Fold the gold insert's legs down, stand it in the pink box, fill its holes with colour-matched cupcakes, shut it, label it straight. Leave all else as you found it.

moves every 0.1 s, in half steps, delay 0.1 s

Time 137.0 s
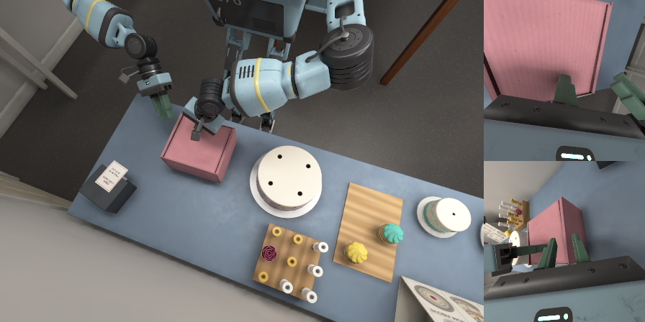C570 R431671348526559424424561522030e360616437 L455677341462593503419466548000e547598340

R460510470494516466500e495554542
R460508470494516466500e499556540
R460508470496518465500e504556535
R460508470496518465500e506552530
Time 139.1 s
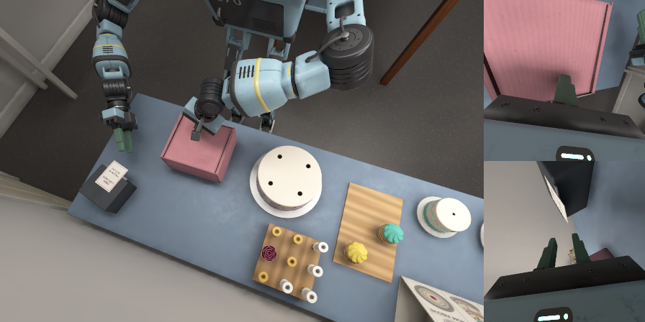C570 R399679324522522405517595526029e373658451 L455677341463593503419466548000e547598340

R497510491 L500492500500500500513
R493518486 L503480497498504501500
R490524478 L506470492498508501500
R488526472 L511468483496516499500
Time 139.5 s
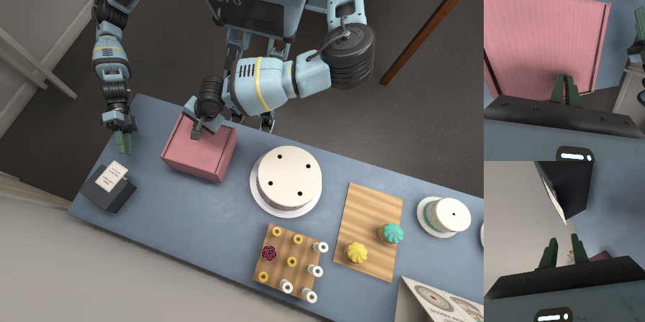C570 R398682321522522405517595526027e373657448 L455674340462593503420466550013e548597341

R486522471 L519472474494522500500
R484514472 L523478469492528501500
R483506474 L526484466489534500500e527498499
R485502476 L527486463487536500500e521498499
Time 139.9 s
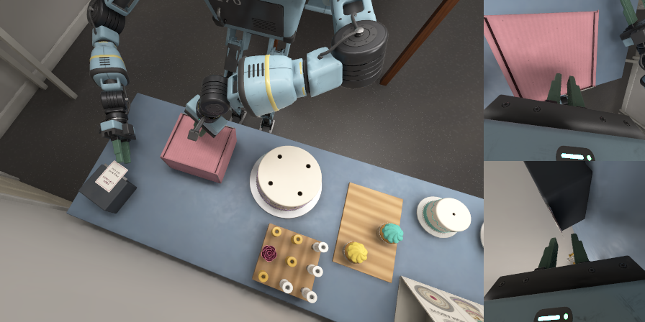C570 R396686316522522405517595526027e372654442 L459669336463593504429469563013e553596340

R487500481500500500473 L529484460487536500500
R492500488 L527486463489536500500
R494500494 L528486465489534500500
L525488468489532500500
